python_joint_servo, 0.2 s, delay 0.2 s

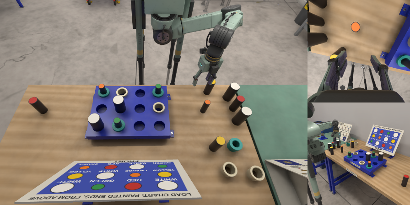R joints -92 105 66 119 -116 -103 -48, 557 182 154, 1 -1 -100, 26 -96 1, 66. Torso joints 618. Base. Camera 1078 -81 770, -54 3 -84, 2 100 3
arm.servo_j([-1.606, 1.832, 1.145, 2.070, -2.017, -1.789, -0.840])
arm.gripper.move(0.066)
torso.move(0.618)
base.move(0.000, 0.000, 0.000)

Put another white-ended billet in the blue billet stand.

arm.servo_j([-1.714, 1.835, 1.224, 1.900, -1.941, -1.797, -0.542])
